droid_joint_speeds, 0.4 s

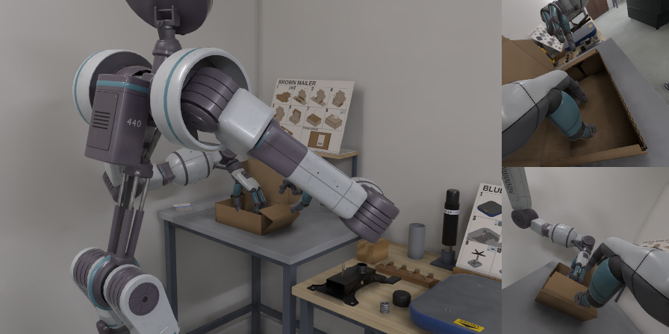R joints 61 33 -64 84 141 -47 -90, 647 86 135, -3 73 -68, -1 68 73, 38, tips 21 17 153, 22 98 155, 8 54 93. L joints 38 37 -16 89 75 -85 -63, 649 302 42, -1 0 -100, -21 98 0, 58, tips 22 -20 153, 29 -97 155, 6 -98 154. Torso joints 531. Base. Camera -732 -1121 637, 69 70 -21, 71 -70 0

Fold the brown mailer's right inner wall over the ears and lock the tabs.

[-0.24, -0.16, 0.23, -0.26, 0.02, -0.24, -0.25, 0.68, 0.000, 0.000, 0.000, 0.000, 0.000, 0.000, 0.000, 0.000, 0.000, -0.03, -0.04, -0.03, -0.11, -0.03, 0.08, -0.11, 0.47, 0.000, 0.007, 0.000, 0.000, -0.004, -0.001, 0.000, -0.004, 0.000, 0.001, 0.000, 0.000, 0.000]
